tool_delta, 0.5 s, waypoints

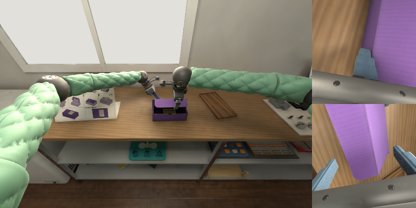R 113 456 582, -1 91 41, -3 -41 91, 110. L 20 590 747, 58 80 -18, 3 -24 -97, 0. Base. Head 0 40. Camera 1480, 0 65 76, 100 0 0

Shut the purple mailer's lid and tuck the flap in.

R501526522543500500481 L499499500500500500501 B500500500 E501500
